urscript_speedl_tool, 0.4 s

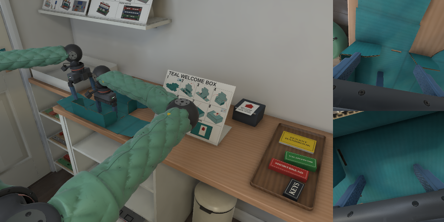R -297 647 1067, 0 100 0, -83 0 55, 100. L -424 573 1155, 12 99 -1, 55 -6 83, 110. Base. Camera 661, 0 51 86, 100 -1 0

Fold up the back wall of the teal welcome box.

speedl(in_tool([0.041, 0.001, -0.222, 0.01, 0.00, 0.00]), a=5) # right
rq_move(1) # right
speedl(in_tool([0.002, 0.004, 0.001, 0.01, 0.02, -0.02]), a=5) # left
rq_move(0) # left
set_base([0.000, 0.000, 0.000])
